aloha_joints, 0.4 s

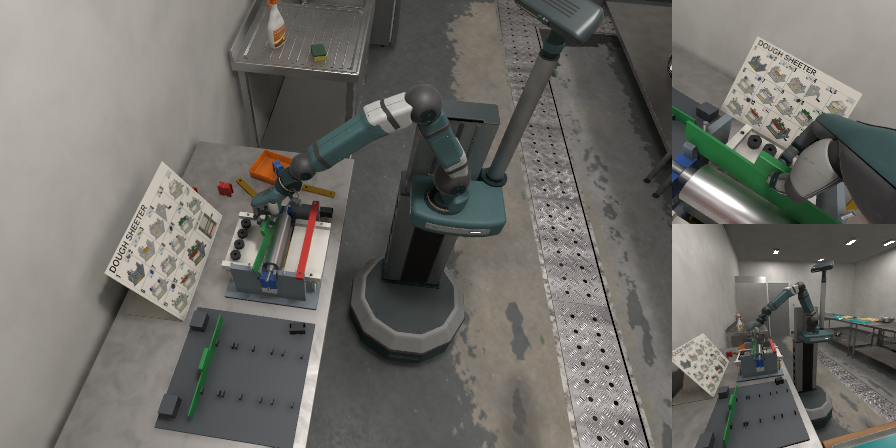R joints 72 20 104 16 26, 273 -557 216, 28 0 -96, -4 -100 -1, 1, tips 17 35 123, 16 57 126, 6 45 63. Torso joints 646. Base. Camera 1045 -270 1305, -59 -5 -80, -12 99 2
[1.253, 0.358, 1.818, 0.281, 0.451, 0.01, 0.017, 0.035, 0.123, 0.016, 0.057, 0.126, 0.006, 0.045, 0.063, 0.646, 0.000, 0.000, 0.000]

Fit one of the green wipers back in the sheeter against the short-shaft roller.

[1.255, 0.415, 1.837, 0.211, 0.449, 0.01, 0.017, 0.045, 0.120, 0.018, 0.045, 0.122, 0.006, 0.045, 0.063, 0.645, 0.000, 0.000, 0.000]
